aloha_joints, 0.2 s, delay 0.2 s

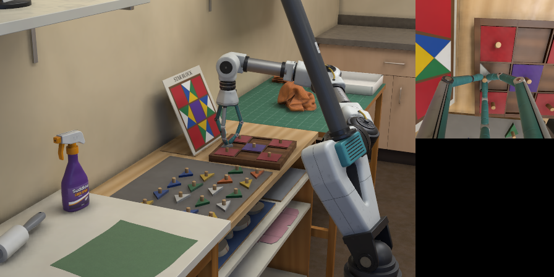R joints 139 53 -106 76 -78 97 36, 704 -337 800, 0 0 -100, -97 25 0, 8, tips 0 -11 199, 9 6 199, -9 6 199. Torso joints 73. Base. Camera -509 1644 1590, 52 -79 -32, -84 -55 0
[2.425, 0.931, -1.845, 1.323, -1.360, 1.687, 0.627, 0.05, 0.000, -0.011, 0.199, 0.009, 0.006, 0.199, -0.009, 0.006, 0.199, 0.073, 0.000, 0.000, 0.000]

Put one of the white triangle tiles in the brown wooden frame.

[2.435, 0.924, -1.841, 1.311, -1.356, 1.703, 0.623, 0.11, 0.000, -0.018, 0.199, 0.015, 0.009, 0.199, -0.015, 0.009, 0.199, 0.073, 0.000, 0.000, 0.000]
